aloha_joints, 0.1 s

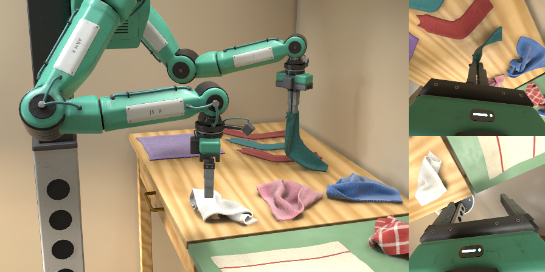R joints -40 26 26 128 36 -96 13, 223 -457 310, -2 1 -100, -25 -97 0, 110. L joints 35 -11 -24 69 5 -105 62, 636 -2 348, 0 -1 -100, 58 -82 1, 3. Torso joints 885. Base. Camera -137 -1748 846, 25 92 -30, 97 -26 0
[0.613, -0.196, -0.414, 1.209, 0.096, -1.835, 1.088, 0.03, -0.695, 0.454, 0.449, 2.242, 0.627, -1.683, 0.221, 1.00, 0.885, 0.000, 0.000, 0.000]

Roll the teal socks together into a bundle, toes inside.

[0.698, -0.216, -0.391, 1.155, 0.105, -1.865, 1.081, 0.03, -0.695, 0.454, 0.449, 2.241, 0.627, -1.683, 0.221, 1.00, 0.885, 0.000, 0.000, 0.000]
